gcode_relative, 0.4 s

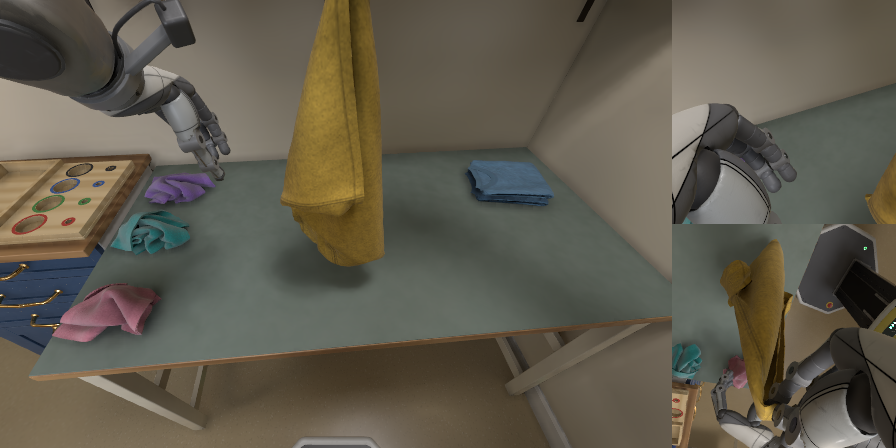R 488 -22 1361, 11 97 -22, -34 -17 -93, 0, tips 21 61 128, 29 66 138, 6 47 130, -11 51 131. L 475 168 1127, 8 -26 -96, -96 -29 0, 39, tips 14 -23 135, 25 -79 136, 6 -79 135, -12 -79 131. Base. Head 0 46. Camera 135 0 1347, 69 0 -72, 0 -100 0

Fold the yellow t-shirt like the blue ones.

T1 G91 G1 X-1.9 Y4.8 Z-0.5 A2.5 B14.9 C-2.6 S0.0
T2 G91 G1 X0.1 Y0.0 Z0.0 A0.0 B0.0 C0.0 S39.5
